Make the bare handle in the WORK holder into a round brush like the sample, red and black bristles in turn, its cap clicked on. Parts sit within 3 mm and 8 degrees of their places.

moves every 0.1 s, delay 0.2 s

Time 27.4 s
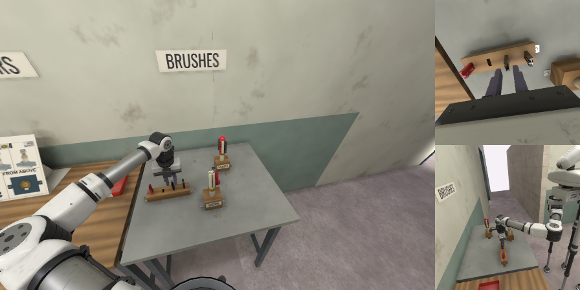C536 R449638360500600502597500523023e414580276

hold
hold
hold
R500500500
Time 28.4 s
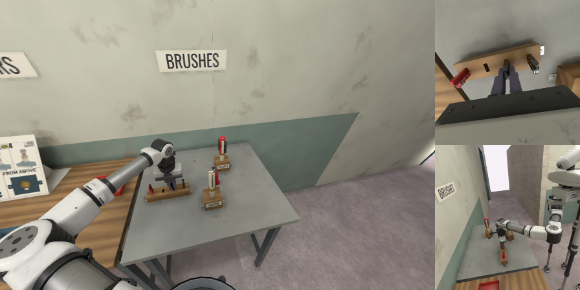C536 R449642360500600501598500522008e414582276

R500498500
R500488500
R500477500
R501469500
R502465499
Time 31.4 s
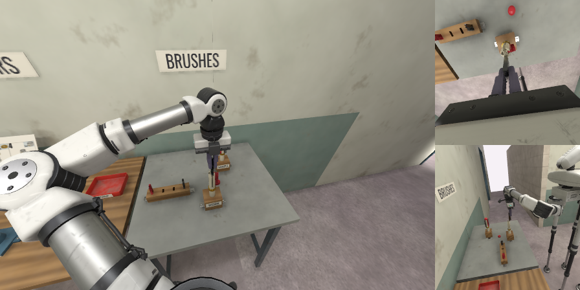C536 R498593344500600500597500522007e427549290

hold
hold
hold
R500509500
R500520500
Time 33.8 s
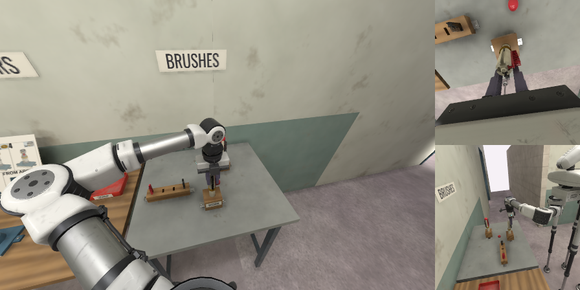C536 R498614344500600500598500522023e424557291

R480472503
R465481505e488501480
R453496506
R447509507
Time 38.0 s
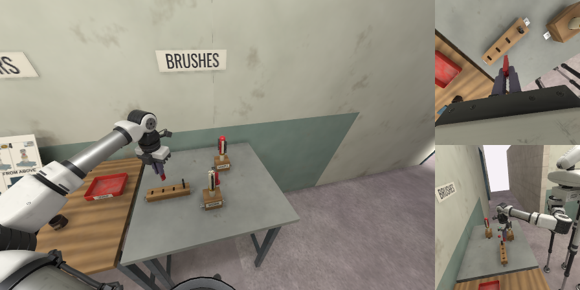C536 R448607352500600501592501461007e413563269

R547471496499535500500e511486520
R547473496499534499500
R548475495499532500500
R548477495500529500500
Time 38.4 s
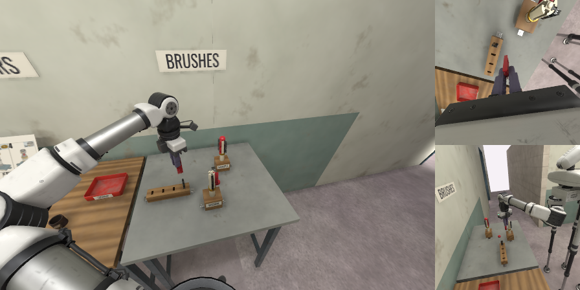C536 R471592350500600500556500417007e418555278

R546484496500524500500
R540493497500519500500
R526503498499512500500
R511510499499506499500
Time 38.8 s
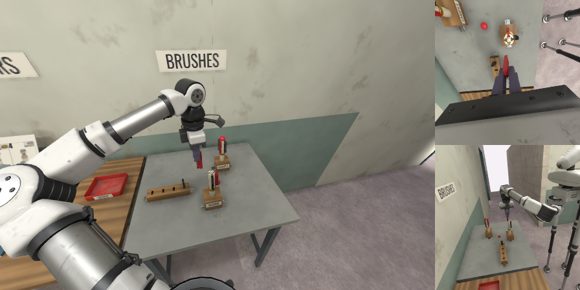C536 R487587349499600501528501404007e425551288

R502509500500502499500
hold
hold
hold
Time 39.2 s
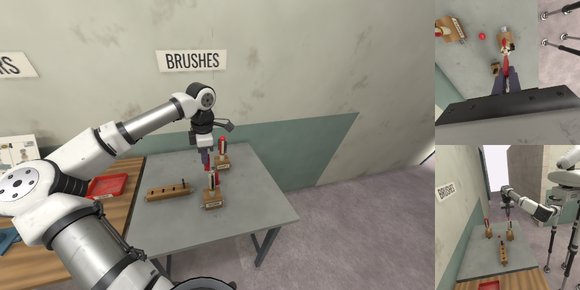C536 R490590349500600500522500403007e425553290

R500503500
R501506500
R501507500
R500506500
R499506500
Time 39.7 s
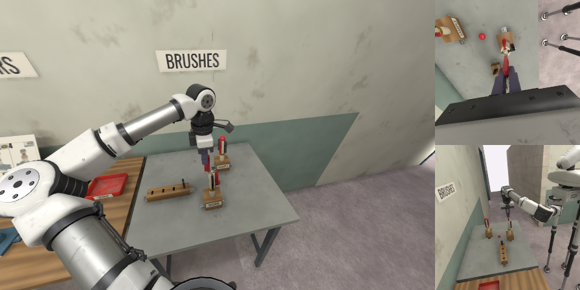C536 R491591349500600500523500403007e425554290

R499507500
R500505500
hold
hold
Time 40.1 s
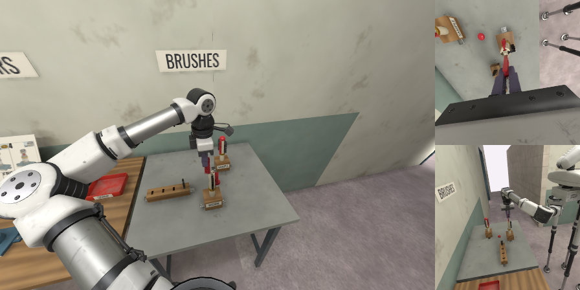C536 R490594349500600500523500403007e424555290

R500510500
R500520500
R500529500
R499531501
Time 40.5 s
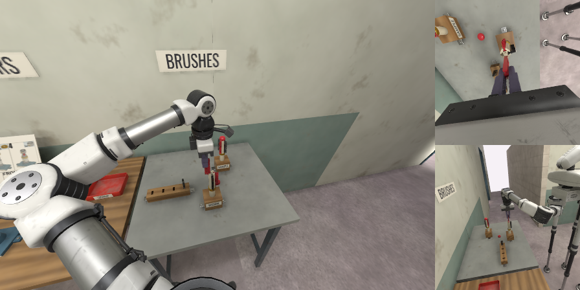C536 R490597349500600500523500403007e424557290

R500528500
R500523500
R500518500
R500513500
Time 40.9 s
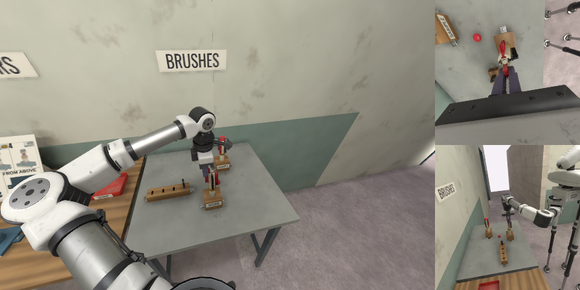C536 R490609348500600500522500403007e422563290

R500507500
hold
hold
R500501500500500500516
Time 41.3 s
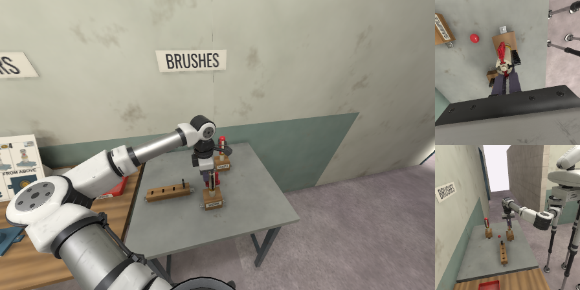C536 R490614348500600500522500403007e422565290

hold
hold
hold
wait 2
R500497500
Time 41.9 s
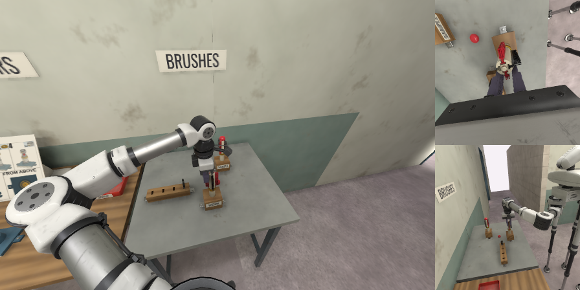C536 R490614348500600500522500403023e422565290

R500488500
R499479501500499500500
R492477504500492500500
R484482508500483500500
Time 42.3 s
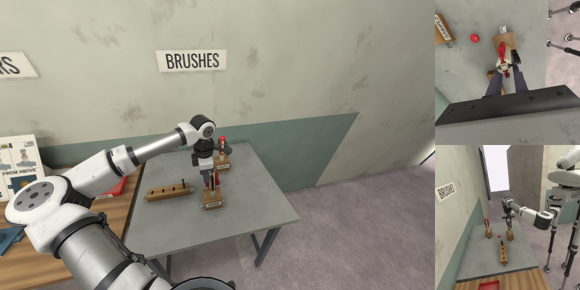C536 R490611348500600500523500403023e422562290

R477499512500473500500
R473514514500465500500
R473522513500462500500
R476523512501462500500
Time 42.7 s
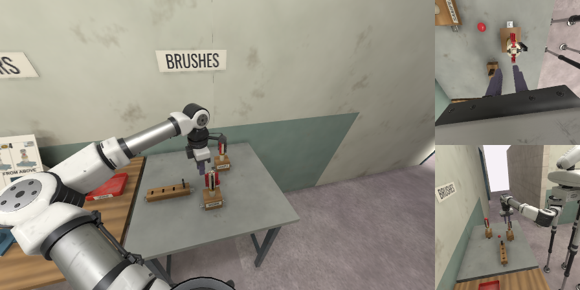C536 R483607352500600500551500414023e421560287

R478523511501462500500
R478523511501462500500
R478524511501461500500e496509496
R479526511501462500500
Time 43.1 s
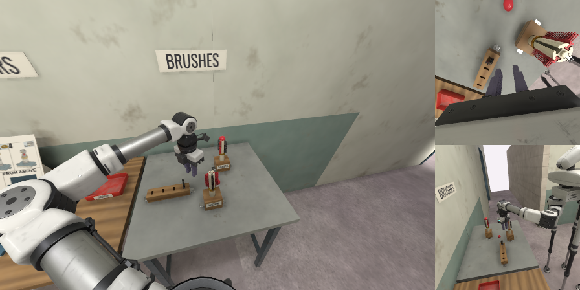C536 R473616357501600500589500455023e419562284

R480529510501464500500
R482532509501468501500
R488531506501479501500
R496528503500490500500
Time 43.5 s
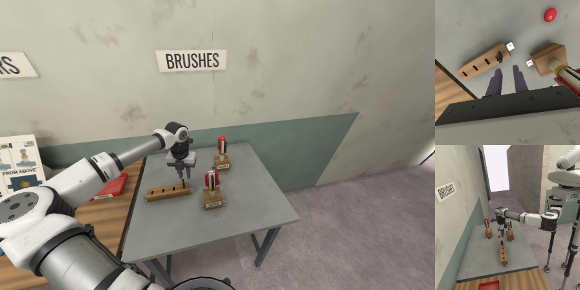C536 R464628362500600501600500508023e418566283

R499524501
R500520500
R500513499
hold
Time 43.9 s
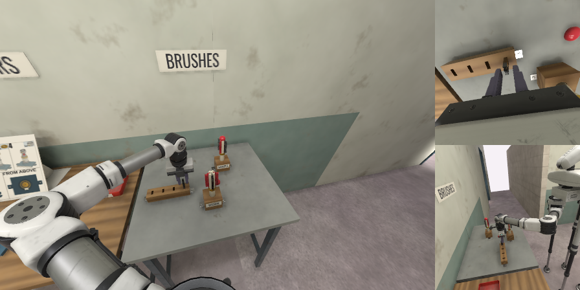C536 R462640363500600501597500522023e418571284

hold
hold
hold
R500500500500500500483
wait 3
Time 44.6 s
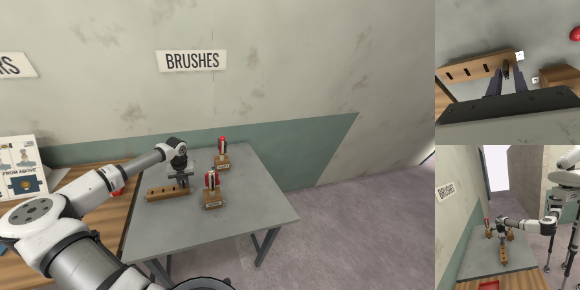C536 R462642363500600501598500522023e417572284

hold
hold
R500498501
R500488500
